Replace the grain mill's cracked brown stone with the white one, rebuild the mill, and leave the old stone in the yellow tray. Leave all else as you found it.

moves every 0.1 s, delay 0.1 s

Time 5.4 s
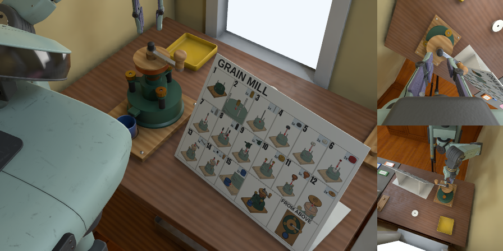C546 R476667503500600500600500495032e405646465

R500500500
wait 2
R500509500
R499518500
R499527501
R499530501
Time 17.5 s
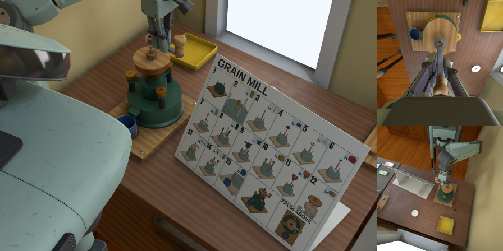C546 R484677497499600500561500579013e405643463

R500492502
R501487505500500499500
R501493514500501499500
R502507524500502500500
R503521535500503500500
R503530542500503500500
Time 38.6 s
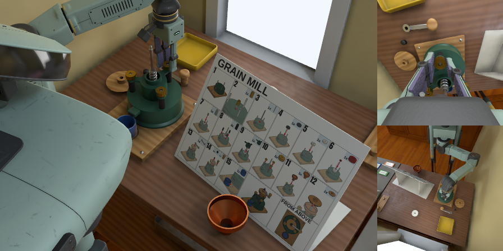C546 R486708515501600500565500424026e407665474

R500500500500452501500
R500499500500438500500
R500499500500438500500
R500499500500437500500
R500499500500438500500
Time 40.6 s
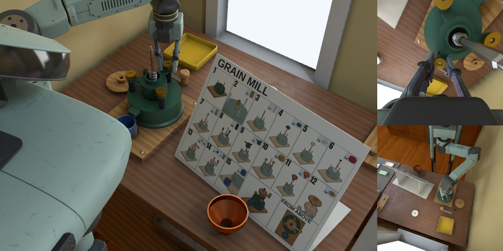C546 R485708515500600500400500500026e407654470

R500499502500438500500e499503501
R500499502500438500500
R500499501500438500500e500500500
R500499501500437501500
R500499501500442501500e502494498
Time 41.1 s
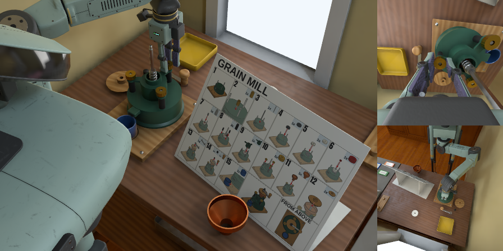C546 R486708515501600500455500411026e407654470

R500499501500462501500
hold
R500499501500497500500
hold
R499499501500504500510
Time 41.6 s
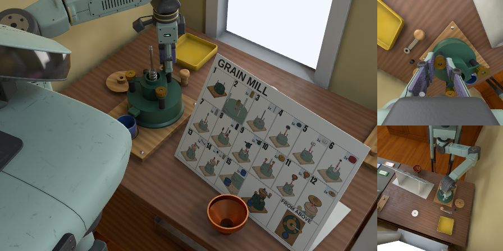C546 R486708515500600500509500400026e408653470

R499499501500525500500
R498500500500548500500
R499501499500562500500
R499501500500564500500
R501500500500564500500
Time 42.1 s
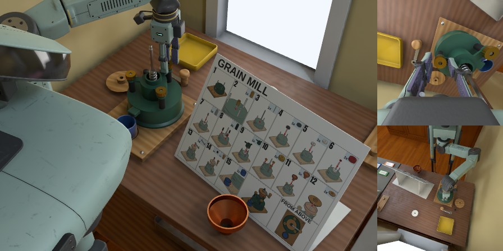C546 R485708515500600500456500410036e407656471

R500500500500564500500
R500500500500564500500
R500500500500563500500
R501500500500564500500e501516505
R500500500500563500500e500504501
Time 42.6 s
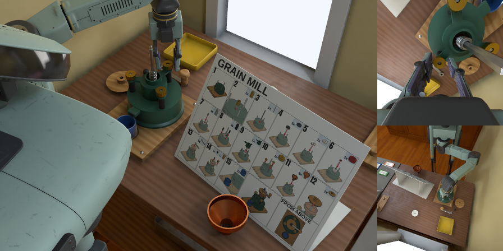C546 R485708515500600500400500502036e407663473

R500501500500564500500
R499500500500563500500
R500500499500564499500e499497499
R500500500500564500500e499493498
R500499500501564500500
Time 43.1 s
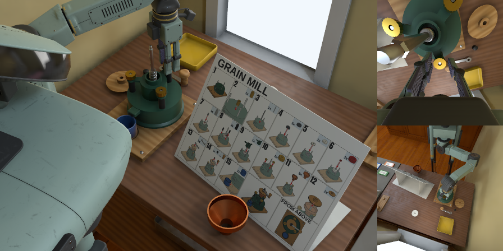C546 R485708515500600499457501590036e407665474

R501500500500564500500e501505502
R500501500500564500500e500497499
R500500500500563500500
R500500500500564500500e499503500
R500500500500564500500e500497499
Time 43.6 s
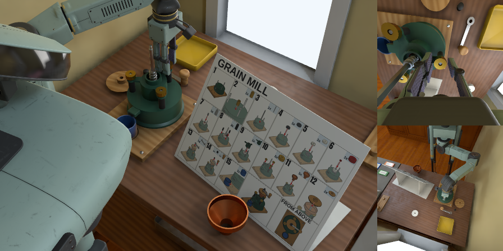C546 R485708515500600500563500578036e407665474

R500500500500563500500
R500499500500563500500
R501500500500564500500e500499500
R500501500500554500481e500492498
R499500500500514500500
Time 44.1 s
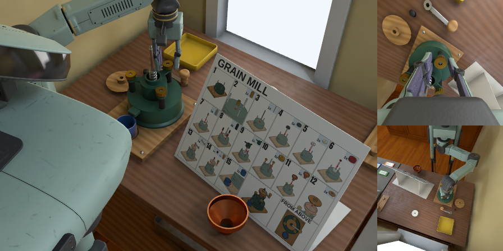C546 R485708515500600500597500477036e407666474

R500500500500469500500
R500500500500442500500
R499500501500436500500
R499500500500436500500
R499500500500435500500
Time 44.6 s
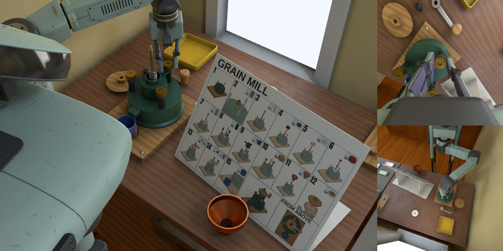C546 R486708515500600500598500518026e407660472

R499500500500436500500
R499500500499436500500e501494498
R499500500499436500500
R499500500499435500500e500500500
R499500500500436501500e501501501
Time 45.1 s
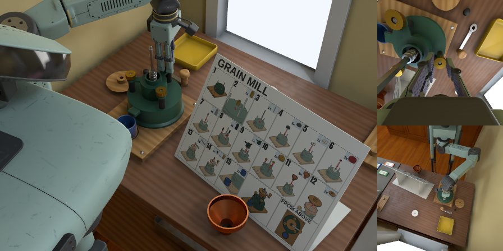C546 R486708515501600500526500597026e407655470

R499499500499436501500e501501501
R499499500499436500500e500502501
R499499500500437500500
R499499500500436500500e500501500
R499499500500436500500e500501500
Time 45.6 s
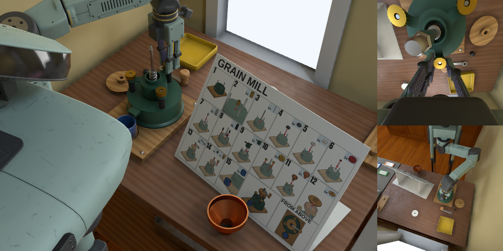C546 R486708515500600500424500565026e407655470

R500499500500436500500e500502501
R500499500500436500500e500500500
R500499500500437500500
R500499500500437500500e500500500
R500499500500436500500e499501500
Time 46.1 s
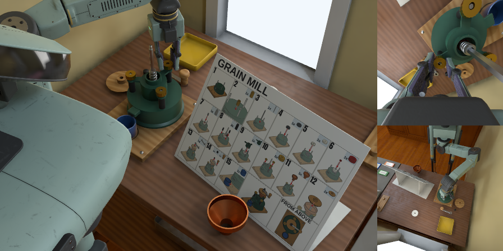C546 R485708515500600500409500460026e407654470

R500499500500437500500e499503501
R500499500500437500500e500500500
R500499500500440500500
R500499501500460500500
R499500501500483500500
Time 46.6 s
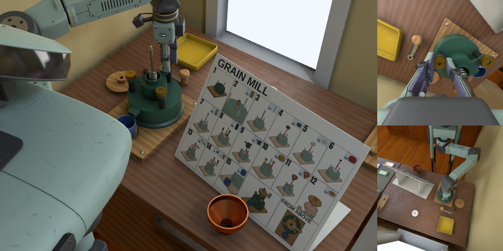C546 R485708515500600500494500400026e407654470

hold
hold
R500500501500526500510
R500500501500551500500
R500500500500563500500
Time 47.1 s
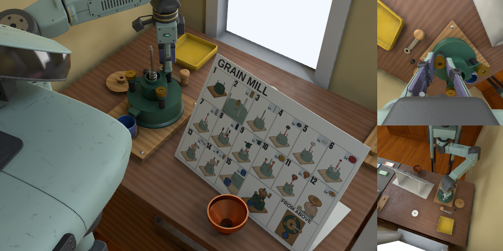C546 R485708515500600500498500400026e407654470

R500500499500563500500e498518506
R500500499500564500500
R500500500500564500500
R500500500500564500500
R501500500500564500500
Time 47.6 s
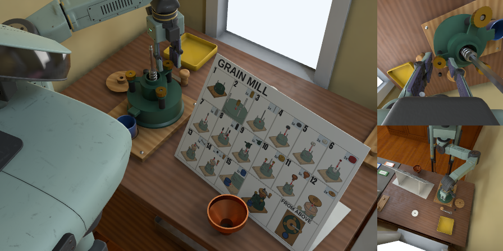C546 R485708515500600500409500458036e407662473

R500501500500563500500e500507502
R500500500500564500500e500499500
R500500500500564500500
R500499500500563500500e501502501
R500501500500564500500e500497499
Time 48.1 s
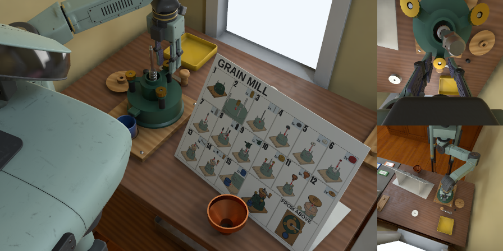C546 R485708515500600500422500563036e407664474

R500500500500564500500
R500500500500563500500
R501500500500564500500e501499500
R500500501500564500500
R499499500500563500500e499502500
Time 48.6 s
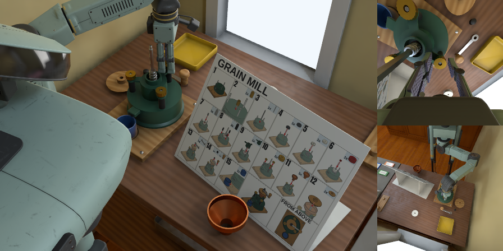C546 R486708515500600500523500597036e407665474

R500500500500564499500e499498499
R500501500500564500500e499495498
R500500500500563500500
R500500500500564500500e499505501
R500500500500563500500e500496499
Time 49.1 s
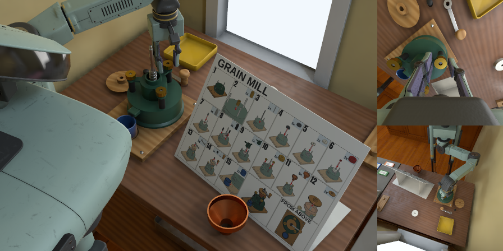C546 R485708515500600500598500521036e407665474

R500500500500556500481
R500499500500514500500
R500500500500467500500
R500500500500442500500
R499500500500436500500
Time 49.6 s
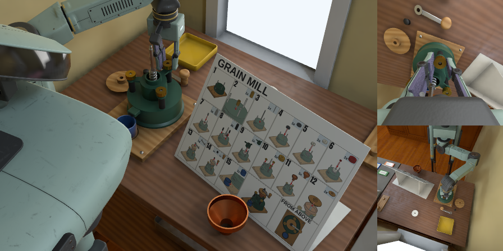C546 R486708515500600500597500475027e407664474

R499500500500435500500
R499500500500436500500e501482494
R499500500500437500500
R499500500500435500500
R499500500499437500500e501497499
